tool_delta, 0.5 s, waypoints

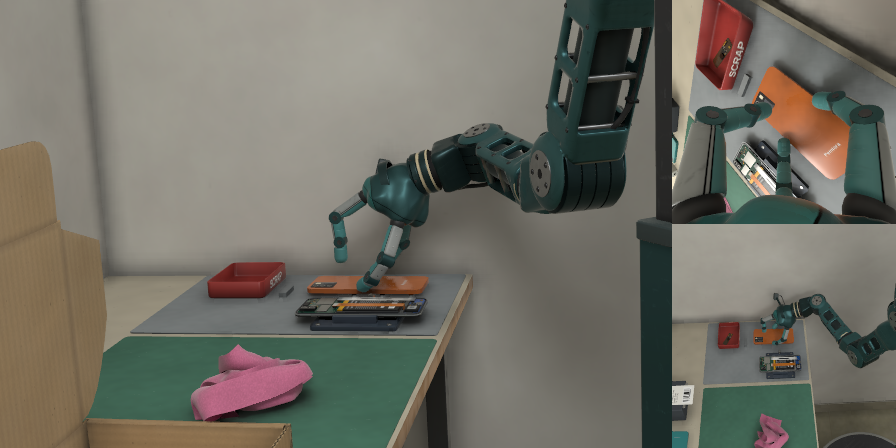R 8 360 1534, -53 84 13, 81 55 -20, 61, tips 0 -25 148, 40 23 153, -39 23 153. Base. Camera 395, -1 19 98, 100 6 0

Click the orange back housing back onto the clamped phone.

R500482473500500500488t500495502i480488495m520489495 B500500500
